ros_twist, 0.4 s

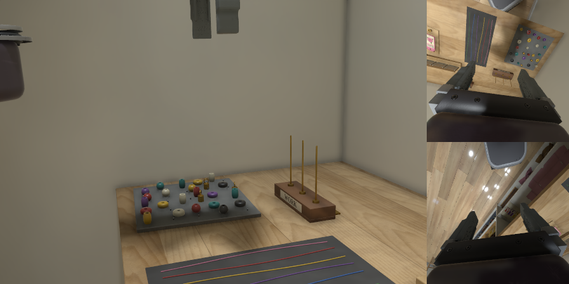R 326 -126 221, 0 0 -100, 0 100 0, 94. L 307 384 330, 0 -1 -100, -76 65 -1, 94. Base. Camera 590 -124 291, -49 85 -21, 87 49 -4

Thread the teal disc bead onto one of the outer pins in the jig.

right_twist: {linear: {x: -0.001, y: 0.001, z: 0.000}, angular: {x: 0.00, y: 0.00, z: 0.00}}
right_gripper: {position: 0.094}
left_twist: {linear: {x: -0.053, y: 0.097, z: 0.048}, angular: {x: -0.02, y: 0.00, z: 0.69}}
left_gripper: {position: 0.094}
cmd_vel: {linear: {x: 0.000, y: 0.000}, angular: {z: 0.000}}
